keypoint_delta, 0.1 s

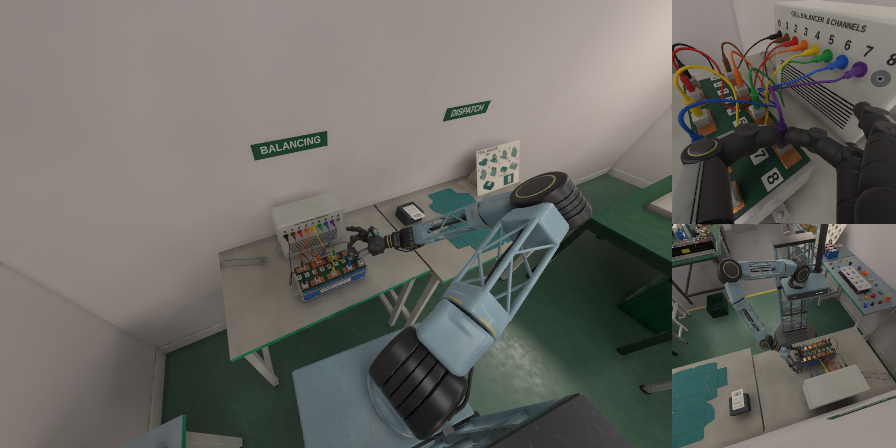R 60 816 668, -90 40 17, 20 4 98, 5, tips 0 -17 158, 30 94 176, 0 11 160, -30 95 176. Camera 956, 0 71 71, 100 0 0

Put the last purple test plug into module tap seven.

R498499500500500495502500503t500499500i500500500m500501500r500500500
